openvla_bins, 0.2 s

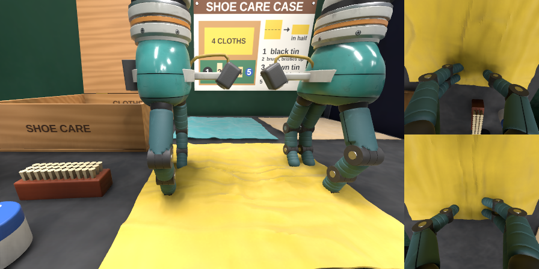R 152 44 223, 0 95 31, -3 -31 95, 41, tips 0 -32 145, 12 26 147, -12 26 147. L -40 46 217, 1 95 31, 4 31 -95, 38, tips 0 30 146, 12 -22 147, -12 -28 147. Base. Head 0 17. Camera 125, 0 -96 -29

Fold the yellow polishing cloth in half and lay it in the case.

128 128 128 128 128 128 53 128 128 128 128 127 128 128 126 128 128 127 128 128 128 128 42 128 127 128 128 130 128 128 128 128 128 128 128 128 128
